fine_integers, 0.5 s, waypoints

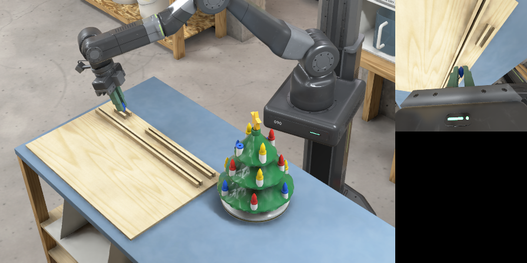R 483 -461 106, -5 30 -95, -99 -16 0, 12. Base. Camera 1756 582 1298, -67 -41 -63, -49 87 -4
48256,-46139,10571,-22314,18931,3453,1154,0,0,0

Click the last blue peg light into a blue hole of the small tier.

53641,-28246,16718,-24707,15732,4211,0,-1,-6,1
